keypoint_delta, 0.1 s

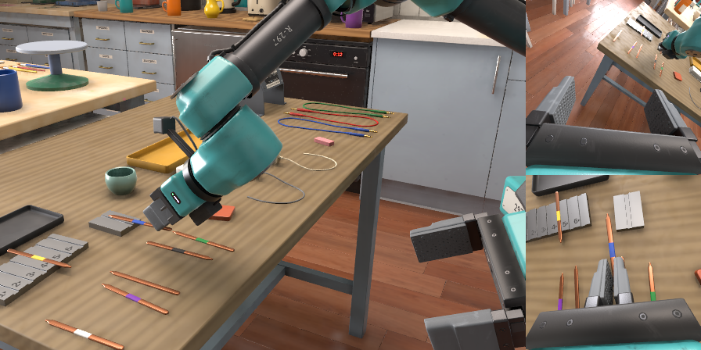R -152 351 682, -68 68 28, 42 4 91, 6. L 157 269 386, -91 36 20, 11 -25 96, 94. Camera 1214, 0 39 92, 100 -1 0

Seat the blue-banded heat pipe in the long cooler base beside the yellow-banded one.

R449501489500498502494498491 L500500500
